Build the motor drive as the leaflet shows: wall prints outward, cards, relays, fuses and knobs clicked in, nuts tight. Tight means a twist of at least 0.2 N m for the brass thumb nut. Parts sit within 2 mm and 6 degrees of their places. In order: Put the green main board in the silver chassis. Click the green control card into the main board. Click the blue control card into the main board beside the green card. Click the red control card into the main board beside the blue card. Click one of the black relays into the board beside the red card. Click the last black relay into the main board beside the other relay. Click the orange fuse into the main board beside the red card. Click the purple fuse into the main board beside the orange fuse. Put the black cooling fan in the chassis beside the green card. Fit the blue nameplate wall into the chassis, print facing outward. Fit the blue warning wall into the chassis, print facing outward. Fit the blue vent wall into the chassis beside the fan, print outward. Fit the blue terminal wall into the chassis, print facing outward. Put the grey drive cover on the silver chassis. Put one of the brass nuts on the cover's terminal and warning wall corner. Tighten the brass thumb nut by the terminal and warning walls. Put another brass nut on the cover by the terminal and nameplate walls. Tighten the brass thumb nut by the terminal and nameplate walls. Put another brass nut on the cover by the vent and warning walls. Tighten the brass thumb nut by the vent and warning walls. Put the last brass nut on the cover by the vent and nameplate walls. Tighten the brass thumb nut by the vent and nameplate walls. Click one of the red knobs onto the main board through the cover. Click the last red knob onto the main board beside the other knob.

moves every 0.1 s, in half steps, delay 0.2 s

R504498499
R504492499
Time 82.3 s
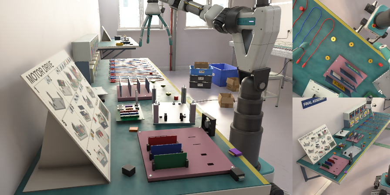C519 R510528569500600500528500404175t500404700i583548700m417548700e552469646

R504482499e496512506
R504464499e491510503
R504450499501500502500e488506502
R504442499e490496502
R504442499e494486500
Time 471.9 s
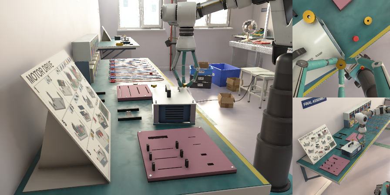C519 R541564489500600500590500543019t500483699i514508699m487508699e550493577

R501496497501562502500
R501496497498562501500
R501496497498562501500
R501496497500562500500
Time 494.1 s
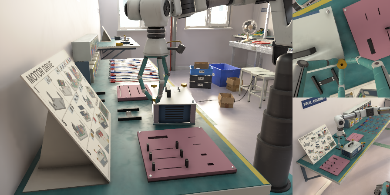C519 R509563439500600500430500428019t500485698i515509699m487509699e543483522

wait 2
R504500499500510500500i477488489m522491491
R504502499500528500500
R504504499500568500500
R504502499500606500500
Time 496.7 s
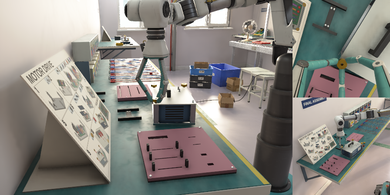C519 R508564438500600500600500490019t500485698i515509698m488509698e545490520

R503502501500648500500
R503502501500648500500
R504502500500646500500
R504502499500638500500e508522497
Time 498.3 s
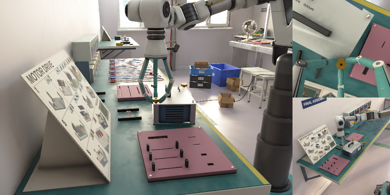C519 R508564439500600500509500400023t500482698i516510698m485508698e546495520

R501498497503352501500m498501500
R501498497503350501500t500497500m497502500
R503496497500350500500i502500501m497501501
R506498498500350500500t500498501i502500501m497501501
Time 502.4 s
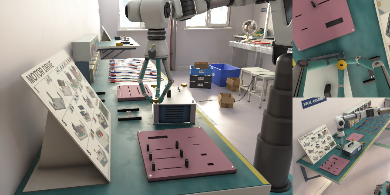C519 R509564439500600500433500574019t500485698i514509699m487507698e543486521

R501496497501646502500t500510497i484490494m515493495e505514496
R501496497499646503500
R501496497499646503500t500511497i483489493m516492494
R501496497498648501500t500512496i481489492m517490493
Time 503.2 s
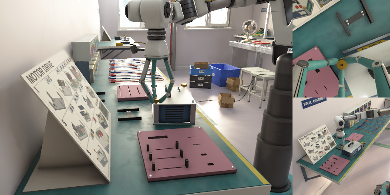C519 R509564438500600500585500552019t500485698i515508699m487508698e544489521

R502496499500646500500m521488491
R502496499500646500500
R502496499500646500500
R502498499499646503500e506520498
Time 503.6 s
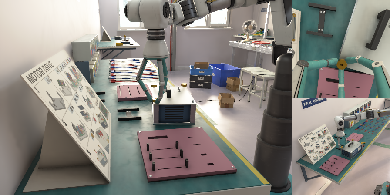C519 R508564439500600500595500468019t500485698i515508699m487508698e545491520

R502498499501648502500
R504496500500648500500
R504496499500640500500t500515494i477488490m520489491
R504496499500598500500
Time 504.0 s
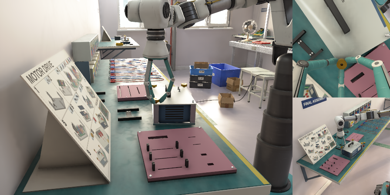C519 R508564439500600500537500407019t500485698i515508699m488507698e546494520

hold
Ri476488490
hold
hold
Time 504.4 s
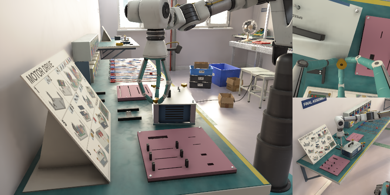C519 R508564439500600501474501403019t500484698i515508699m487507698e546495520

R504496499498498501500t500512497i481491493m516492494
R504496499499488503500t500504499i494497498m505497498
R504496499501450502500t500499500i501500500m500501500
R503496497501408502500i501501500m499501500
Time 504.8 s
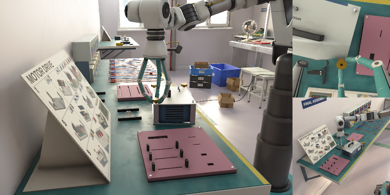C519 R508564439500600500473500404019t500484698i515508699m487507698e546495520

R501496497502376499500t500499500i502500500m499502500
R502498499502364499500t500498500i502501500m499502500
R502498499502362499500t500497500i503501500m498502500
R502498499500362500500i503501500
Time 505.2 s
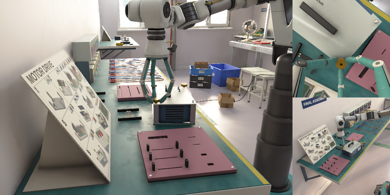C519 R508564439500600500527500404024t500481699i517510699m485508699e546494520

R502498499500362500500m497502500
R504498499500362500500t500498500i501501500m497502500
R504498499501362502500
R504498499501362502500t500498501m498501501
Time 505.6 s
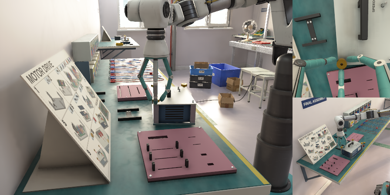C519 R508564439500600500589500454030t500479699i520511699m482510699e545491520

R504498499501360502500
R504498499500360500500i501501500
R504498499502360499500
R504498500502362499500
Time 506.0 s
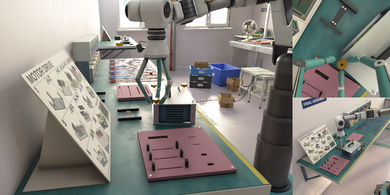C519 R509564438499600500594501535034t500476700i520511699m480512700e544489521

R504498500501362502500e498496501
R504496500501362502500
R503496501500362500500
R502498499500360500500
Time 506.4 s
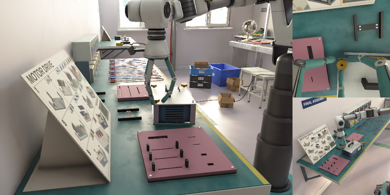C519 R509564439499600500537500593035t500476700i521512699m480512700e544487521

R502498499500360500500
R502498499500362500500
R504498500503362501500
R502498499503362501500
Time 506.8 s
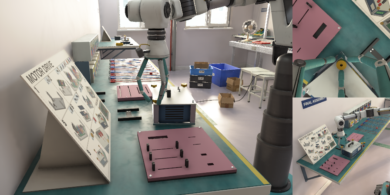C519 R509564439500600500456500590035t500476700i521512699m480512700e543486521

R502496499501360502500
R502496499500360500500
R502498499500362500500
R502498499502362499500
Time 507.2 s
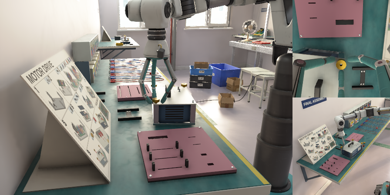C519 R509564439499600500404499529035t500476700i521512699m480512700e543484521

R502498499502362499500
R502498499502368499500
R502498499500406500500
hold
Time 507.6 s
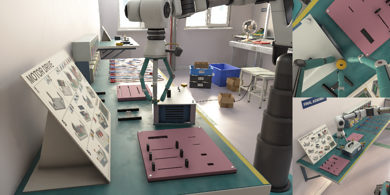C519 R509564439500600500414500449035t500476700i521512699m480512700e543483521

hold
hold
hold
hold
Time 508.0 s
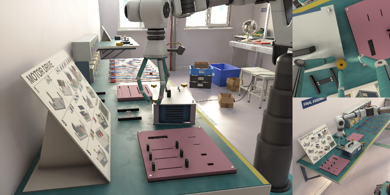C519 R509564439500600500433500425035t500476700i521512699m480512700e543483522

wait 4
R502498499501502502500t500505500i496498500m505497500
R502498499501506502500
R502498499500518500500t500505500i496498500m505497500
R504498499500534500500t500504500i496498500m503498500
R504498499500570500500t500503499i497498499m504498499e503512497
R504498499500608500500t500509497i489494497m511493496
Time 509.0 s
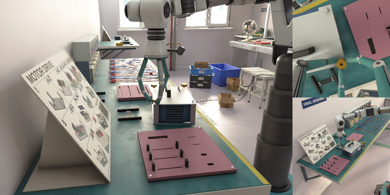C519 R508564439499600500429500430024t500482700i517510699m485509700e543482522

R504498499500634500500t500516494i481489492m519489492
R504498499500644500500t500517494i479489492m520488492
R503498497500646500500m519489492
R503496497498646501500
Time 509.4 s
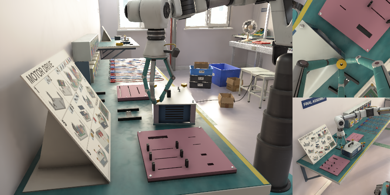C519 R509564439500600500401500485019t500484699i515508699m487507699e543484521

R501496497498646501500i480489492m519490492
R501496497498646501500i481489492
R501496497500646500500
R501496497500648500500
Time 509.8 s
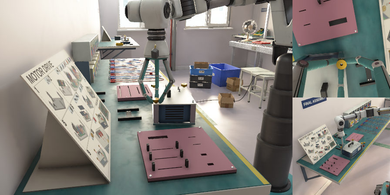C519 R509564439500600500425500566019t500484699i515509699m487507699e543485521

R501498497501648502500
R499498498501648502500e505516496
R499496498501646502500
R500498500498646501500
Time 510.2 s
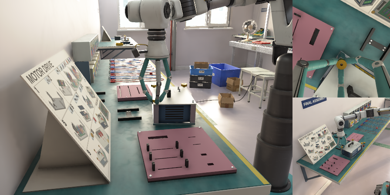C519 R509564439500600500503500600019t500484699i515509699m487507699e544486521

R500496500498646501500i480487492m520490492
R500496500500648500500
R500496500500648500500
R500498500500648500500
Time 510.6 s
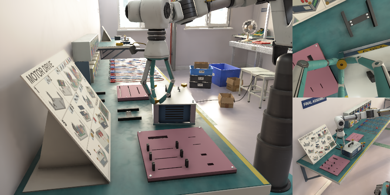C519 R509564439500600500578500562019t500485698i515509699m487507699e544489521

R501498502500646500500
R501498502500646500500t500514495i480489492m518490492
R503498501500646500500
R503496501500648500500
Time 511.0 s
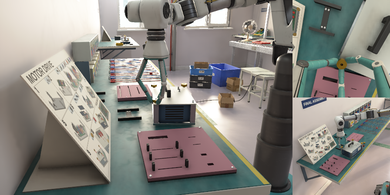C519 R509564438500600500598500479019t500485698i515508699m488508699e545491521

R503496501500648500500t500515495i479487491m520490492
R503496501500646500500e506518493
R504496500500646500500
R504498500500638500500
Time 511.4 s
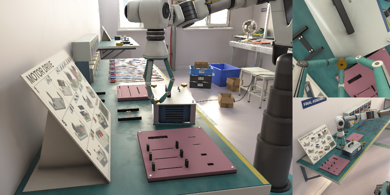C519 R508564439500600500546500411019t500485698i515509699m488508699e545492521

R504498499500598500500
R504496499500552500500
hold
hold
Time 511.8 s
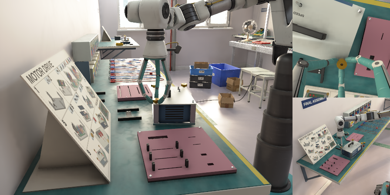C519 R508564439500600500476500403019t500485698i515508699m488508699e546495520

hold
R505496496501496502500t500511496i484491493m514492494
R505496496501486502500t500504499i494497498m505497498
R505496496501448502500t500499500i501500500m500501500
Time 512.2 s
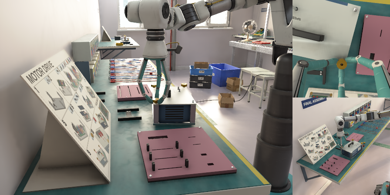C519 R508564439500600500472500404019t500485698i515508699m488508699e546495520

R505496496500408500500t500499500i501501500m499501500
R503496497502378499500t500499500i503501500m500502500
R503496497502366499500t500499500i503501500m500502500
R504498499502362499500t500497499i503501500m498502499
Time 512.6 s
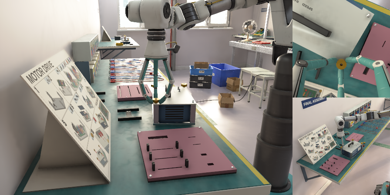C519 R509564439499600500507500400023t500482699i516510699m485508699e546495520

R504498499500360500500t500497499
R502498499500362500500m498501500
R502498499500362500500t500499501m497502501
R502498499501362502500t500499501i501501500m497501501
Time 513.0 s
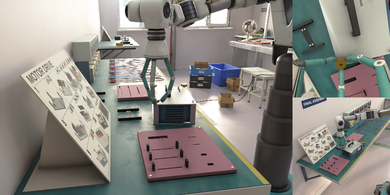C519 R509564438500600500578500437029t500479698i519511699m484510698e545492520

R504498499501360502500t500499501
R504498500500360500500m498500500
R504498500502362499500
R503498501502362499500t500499500
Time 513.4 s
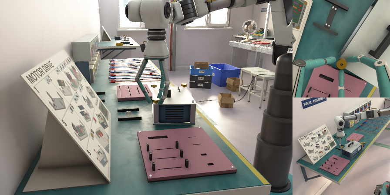C519 R509564438499600500599501515033t500478699i520511699m481511699e544490521

R502498499500362500500
R502496499500360500500e500498500
R502496499500360500500
R504498499500360500500
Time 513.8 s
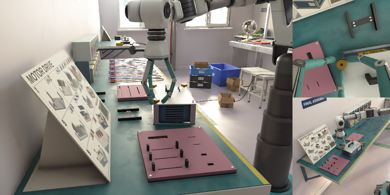C519 R509564439500600500556500583034t500477699i520511699m480512699e544488521

R504498499501362502500
R502498499501362502500
R503498501500362500500
R503498501502362499500
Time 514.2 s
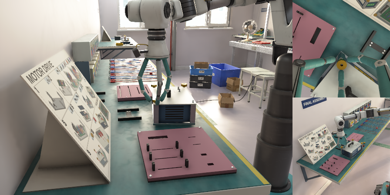C519 R509564439499600500476500597034t500477699i520511699m480512699e544487521

R502498499502360499500
R502496499500360500500
R502496499500360500500
R502498499500362500500
